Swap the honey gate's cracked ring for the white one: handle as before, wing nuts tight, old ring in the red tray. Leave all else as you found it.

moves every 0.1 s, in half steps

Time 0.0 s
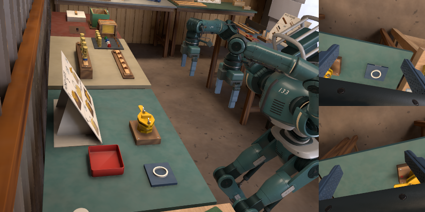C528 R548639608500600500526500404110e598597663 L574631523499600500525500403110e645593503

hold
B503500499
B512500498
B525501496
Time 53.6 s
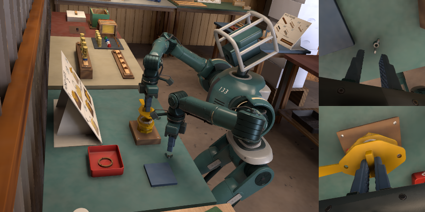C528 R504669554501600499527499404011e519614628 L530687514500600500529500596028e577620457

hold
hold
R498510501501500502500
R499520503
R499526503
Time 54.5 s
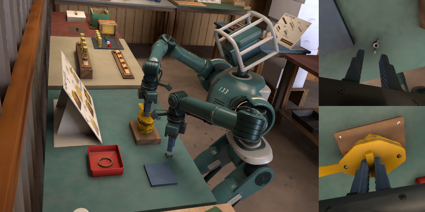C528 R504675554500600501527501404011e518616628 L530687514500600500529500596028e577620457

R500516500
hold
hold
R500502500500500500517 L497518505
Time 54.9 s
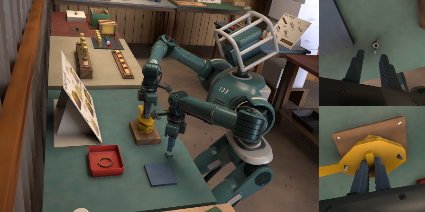C528 R504677554500600500527500404011e517617628 L530687514500600500529500596028e577620457

L497536510498502501500e482500508
L498546511
L499544509
L499538504
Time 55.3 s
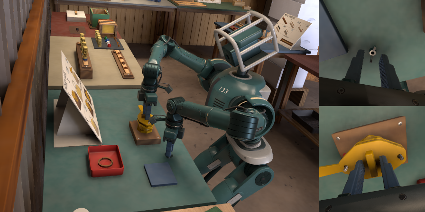C528 R504677554500600500527500404028e517617628 L529695516500600499529501596028e573622459

R500496500 L500530500500500500472
R500480500 L500516500
R501464502 L500506500
R504460513e511476513
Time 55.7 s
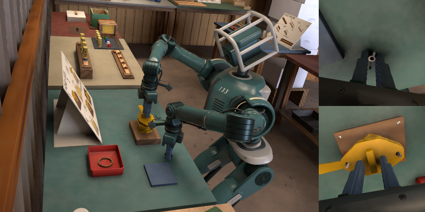C528 R504674554500600500527500404028e518616628 L529699517500600499530501596014e572623459

R510466530500502500500
R517480556500516500500
R526490576500530500500
R528496588500544500500
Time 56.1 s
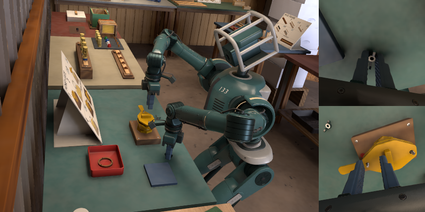C528 R507669566499600500516500401028e520611640 L529699516500600499530501596013e572623459

R528500590500552500500e526482588
R529500592499556498500e532484588
R531502591501556497500e534490588
R529512587502556499500e534498581
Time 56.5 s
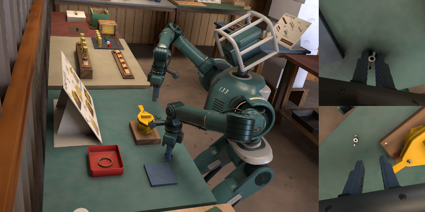C528 R513669585500600500476500403028e527608660 L529699516500600499529501596013e572623459

R527528580502554499500e533506573
R517552557500548500500e517516551
R509574533500540500500e500522525
R504574513501522497500e489520504
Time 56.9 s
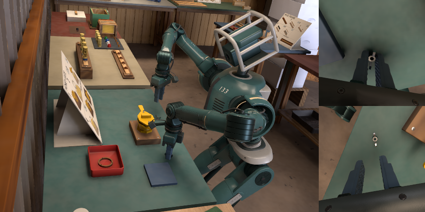C528 R517677597499600500446499416028e531611671 L529699516500600499529501596013e572623459

R501560504
R500532500500500500500
hold
hold
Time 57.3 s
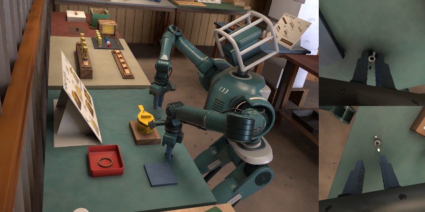C528 R518687598500600500441500419028e529614671 L529699516500600499529501596013e572623459

hold
L500472500502500499500
L500440500
L497412499e524468502
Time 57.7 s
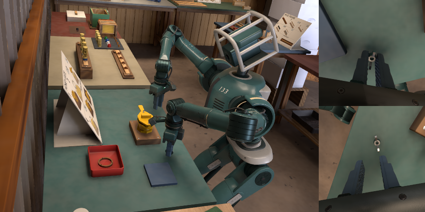C528 R517687598500600500441500419028e529614671 L529693516500600500529500596013e574621458

L496402501500498500500e522462507
L486398515e505458520
L475408532499498498500e482458534
L455438553499498498500e454460551
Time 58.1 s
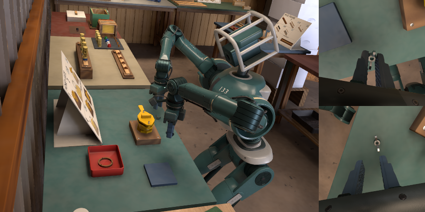C528 R518687598500600500441500419028e529614671 L526672520500600500528500596013e575613462

L437466570500498500500e436466566
L430490581500498500500e428476573
L430498581501496502500e429486577
L441502569e442494566
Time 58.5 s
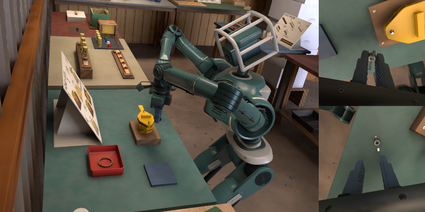C528 R517687598500600500441500419028e529614671 L512668536501600500526500596013e560607478

L453502554e457500553
L473502532e477502531
Le493500511
hold
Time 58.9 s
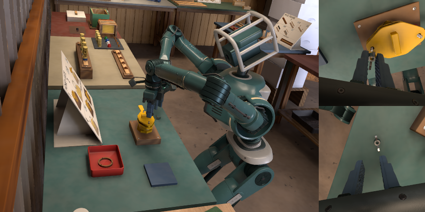C528 R517687598500600500441500419028e529614671 L506668543500600500526500597013e554607486

L499500498
L500502500
L500516500
L502528499
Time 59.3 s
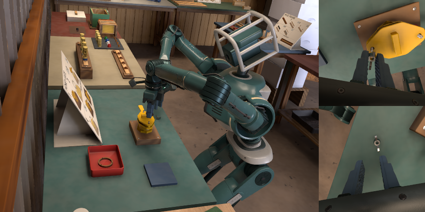C528 R517687598500600500441500419028e529614671 L506668543500600500526500597013e554607485

L502530499
L500524500
L500522500
L500518500
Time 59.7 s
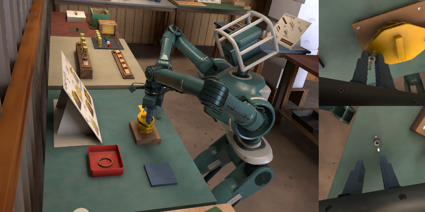C528 R517687598500600500441500419028e529614671 L506675543500600500526500597013e553610485

L500512500
L499504498500508500500
L499504498499546498500
L499504498499586498500
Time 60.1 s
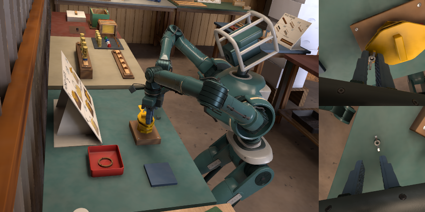C528 R518687598500600500441500419028e529614671 L506676544500600500532500595013e552611484

L499504498500606500500e492524490
L499506498502612499500
L500506500502612499500
L500506500502604499500e493520492
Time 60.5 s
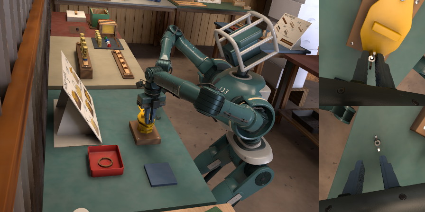C528 R518687598500600500441500419028e529614671 L506676543500600500593500537013e550616482

L500506500500564500500
L502504499500526500500
hold
hold
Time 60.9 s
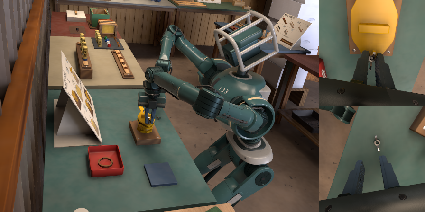C528 R517687598500600500441500419028e529614671 L506676543500600500600500509013e550617482

L500504500499500498510
L500504500499500498508
L500504500
hold
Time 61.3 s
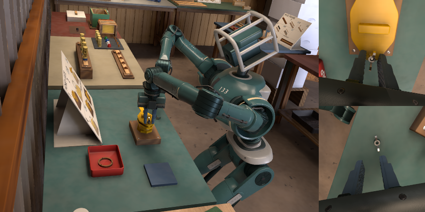C528 R517687598500600500441500419028e529614671 L506677543500600500600500509021e549618482

L500496500
L499482498
L500468500
L506470500
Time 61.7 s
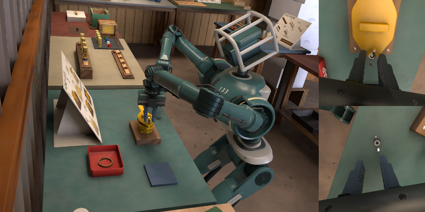C528 R517687598500600500441500419028e529614671 L506673543500600500600500509021e550616482

L513480502500500500479
L522492501
L526502502
L520512502
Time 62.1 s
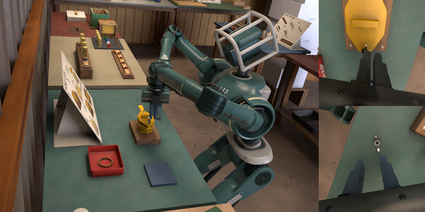C528 R517687598500600500441500419028e529614671 L510671544500600500600500509006e552615481

L510520499500498500500
L495516480500490500500
L480508465500478500500
L465502472500472500500
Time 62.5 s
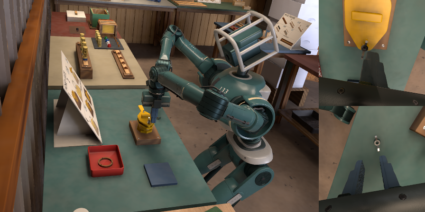C528 R517687598500600500441500419028e529614671 L510674540500600500599500516000e553616478

L457502491500472500500
L456502513500474500500
L467502534500474500500
L490500546500472500500
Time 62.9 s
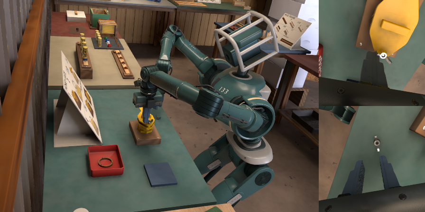C528 R517687598500600500441500419028e529614671 L502674540501600500594499534000e549617483

L513498546501472502500e493482528
L534498531499474503500e508476510
L547498514500474500500e516480492
L547500488499472498500e525488475
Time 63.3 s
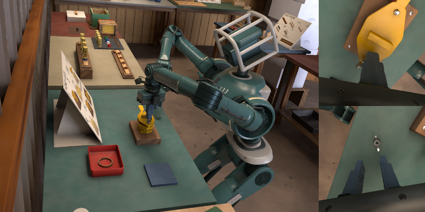C528 R517687598500600500441500419028e529614671 L507674548500600499584500554000e549613486

L533500466502472499500e528494465
L512502454499472498500
L488500453499472498500
L466502469499472498500
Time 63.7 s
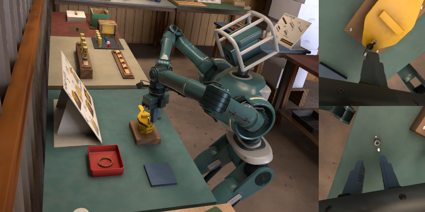C528 R518687598500600500441500419028e529614671 L511674542500600500573500569000e554612480

L453502486500472500500
L458502512498474501500
L469500532498474501500
L490500546500472500500
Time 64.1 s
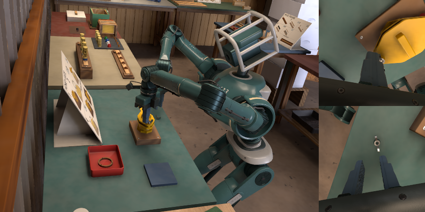C528 R518687598500600500441500419028e529614671 L502674542501600500555500583000e550613485

L513500546500472500500
L532500533501474502500
L545500514501474502500
L544500485500472500500e528480478
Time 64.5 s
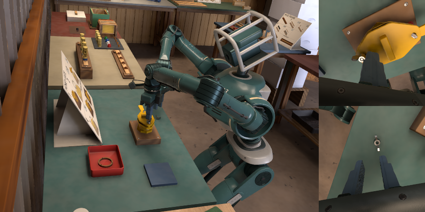C528 R517687598500600500441500419028e529614671 L507674548499600500537500593000e551610487

L537500466499472498500
L512500456500472500500
L491500455499476498500
L487500468499484498500
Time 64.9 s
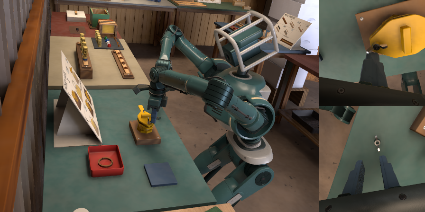C528 R518687598500600500441500419028e529614671 L510674540500600500518500598000e556608482

L494500487
hold
hold
L478500499500490500500
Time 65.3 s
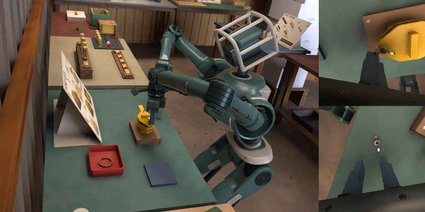C528 R517687598500600500441500419028e529614671 L509674539500600500515500599000e556609481

L458500501500478500500
L455502515498472501500
L467502532498472501500
L492500545500472500500
